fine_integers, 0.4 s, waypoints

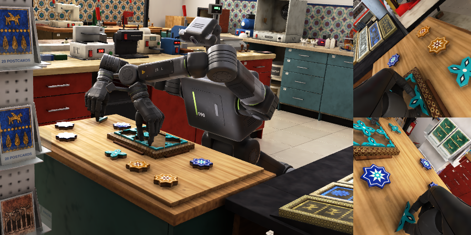R 481 -265 29, 0 0 -100, 89 46 0, 6, tips 15 32 126, 15 63 126, 6 44 74, -10 40 66, -22 39 59. L 549 87 41, 0 0 -100, 0 -100 0, 12, tips 16 -27 124, 16 -63 126, 7 -45 63, -10 -43 55, -22 -41 51. Base. Camera 1459 1096 489, -69 -67 -26, -71 70 7
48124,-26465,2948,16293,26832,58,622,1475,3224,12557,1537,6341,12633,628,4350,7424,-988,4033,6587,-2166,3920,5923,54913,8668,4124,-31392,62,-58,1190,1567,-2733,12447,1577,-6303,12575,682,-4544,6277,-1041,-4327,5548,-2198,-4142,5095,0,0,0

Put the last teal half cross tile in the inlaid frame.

48144,-26476,2896,16295,26835,50,0,1687,4827,11945,1751,4725,12017,632,4368,6996,-986,4032,6207,-2051,4020,5587,54944,8641,5153,-31395,65,-47,1854,1466,-2355,12448,1479,-6918,12576,583,-4508,7100,-1026,-4102,6293,-2106,-3926,5610,-10,4,-2
